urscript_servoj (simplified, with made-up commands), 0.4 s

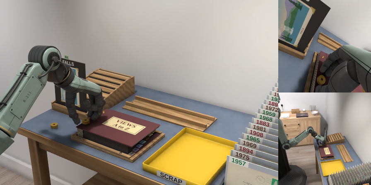R joints -49 1 125 -10 -90 15, 404 340 73, 0 1 -100, 86 51 0, 36, tips 20 29 148, 31 84 149, 8 84 150, -13 48 79. Torso joints 625. Base. Camera 394 -822 666, 14 90 -41, 99 -17 -2
servoj([-0.8488, 0.0200, 2.1753, -0.1830, -1.5699, 0.2572])
rq_move(175)
set_thumb([0.020, 0.029, 0.148])
set_index([0.031, 0.084, 0.149])
set_middle([0.008, 0.084, 0.150])
set_ring([-0.013, 0.048, 0.079])
set_torso([0.625])
set_base([0.000, 0.000, 0.0000])

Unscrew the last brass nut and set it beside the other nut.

servoj([-0.8501, 0.0097, 2.1650, -0.1855, -1.5467, 0.2611])
rq_move(180)
set_thumb([0.020, 0.031, 0.149])
set_index([0.031, 0.082, 0.150])
set_middle([0.008, 0.080, 0.150])
set_ring([-0.013, 0.049, 0.079])
set_base([0.000, 0.000, 0.0001])
